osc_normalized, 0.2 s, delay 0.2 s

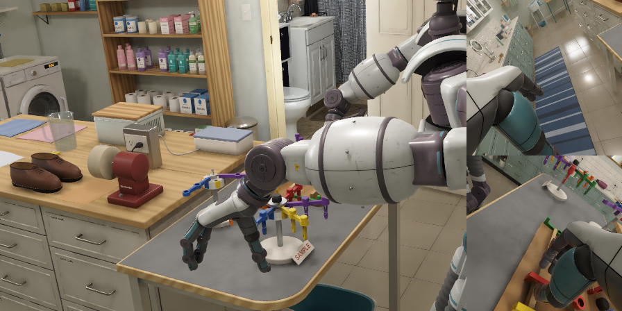R 450 -564 63, 0 1 -100, 20 98 1, 30, tips 21 32 153, 29 83 154, 6 83 155. L 423 601 335, 0 0 -100, -100 0 0, 119, tips 21 14 152, 30 -130 154, 6 -130 154. Base. Camera 2 1582 952, 35 -87 -35, -94 -33 -9

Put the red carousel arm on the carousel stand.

[-0.002, 0.003, -0.005, 0.000, 0.000, 0.000, 0.68, 0.000, 0.006, 0.000, 0.003, -0.009, 0.000, 0.000, -0.019, 0.000, 0.000, 0.000, 0.000, 0.000, 0.000, 0.000, -1.00, 0.000, 0.000, 0.000, 0.000, 0.000, 0.000, 0.000, 0.000, 0.000, 0.000, 0.000, 0.000]
